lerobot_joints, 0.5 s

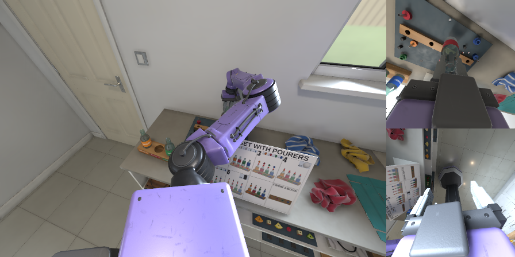R joints 143 19 59 83 103 110 -166, 484 -72 432, 0 0 -100, 0 -100 0, 94. L joints 113 28 -72 67 85 -87 22, 336 733 194, 0 0 -100, 100 -9 0, 25. Torso joints 825. Base. Head 85 46. Camera 59 82 703, 6 69 -72, 100 -9 0
{"right_j1.pos": 142.5, "right_j2.pos": 19.0, "right_j3.pos": 59.5, "right_j4.pos": 82.7, "right_j5.pos": 103.3, "right_j6.pos": 110.3, "right_j7.pos": -165.6, "right_grip.pos": 100, "left_j1.pos": 112.6, "left_j2.pos": 28.3, "left_j3.pos": -72.3, "left_j4.pos": 67.2, "left_j5.pos": 84.8, "left_j6.pos": -87.0, "left_j7.pos": 22.4, "left_grip.pos": 27, "t1.pos": 825.2, "forward.pos": 0.0, "left.pos": 0.0, "turn_left.pos": 0.0, "pan.pos": 84.9, "tilt.pos": 45.7}

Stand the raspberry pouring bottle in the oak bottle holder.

{"right_j1.pos": 142.5, "right_j2.pos": 19.2, "right_j3.pos": 59.5, "right_j4.pos": 82.8, "right_j5.pos": 103.3, "right_j6.pos": 110.2, "right_j7.pos": -165.6, "right_grip.pos": 100, "left_j1.pos": 121.6, "left_j2.pos": 26.9, "left_j3.pos": -83.9, "left_j4.pos": 84.9, "left_j5.pos": 84.3, "left_j6.pos": -87.6, "left_j7.pos": 19.6, "left_grip.pos": 0, "t1.pos": 825.8, "forward.pos": 0.1, "left.pos": 0.0, "turn_left.pos": 0.0, "pan.pos": 84.8, "tilt.pos": 45.7}
